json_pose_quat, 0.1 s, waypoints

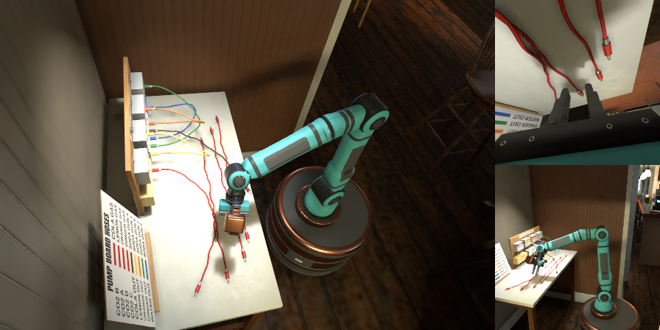R 670 185 85, 17 52 -84, -95 30 0, 27. Camera 908 649 1229, -28 -52 -81, -94 31 12
{"arm": {"position": [0.670, 0.185, 0.085], "rotation": [0.231, -0.569, 0.772, 0.167], "gripper": 0.027}}

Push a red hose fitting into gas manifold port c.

{"arm": {"position": [0.638, 0.254, 0.069], "rotation": [0.186, -0.657, 0.708, 0.178]}}
